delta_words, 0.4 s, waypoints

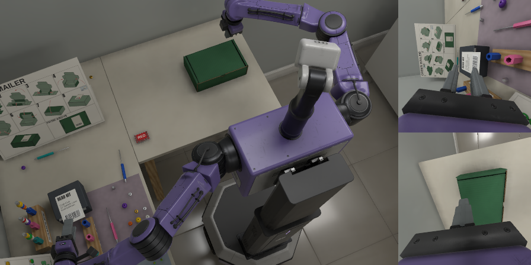R 124 1347 1033, -7 98 16, 39 18 -90, 0. L -430 1377 262, -15 47 87, 5 88 -47, 30. Base. Camera 2321, 0 91 40, 100 0 0

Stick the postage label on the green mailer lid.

R right 0 open 1 L down 4 away 1 tipnear 1 ccw 2 tipright 2 B500500500
